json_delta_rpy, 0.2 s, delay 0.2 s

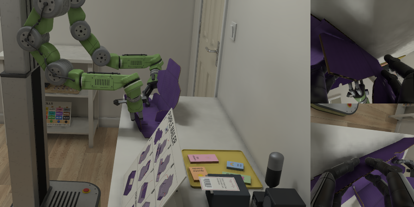R 423 -101 47, 8 60 -79, -16 79 59, 10, tips 19 -12 147, 18 14 147, -18 13 147, -18 -13 147. L 515 124 44, 5 -78 -62, 93 -19 32, 84, tips 19 52 147, 18 -48 147, -18 -52 146, -18 51 147. Base. Camera 473 -1681 689, 2 94 -34, 100 0 5

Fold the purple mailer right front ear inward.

{"right": {"position": {"x": -1.1, "y": -8.5, "z": 21.2}}, "left": {"grip": 0.73, "index": {"index_x": 0.0, "index_y": -1.5, "index_z": 0.6}}}
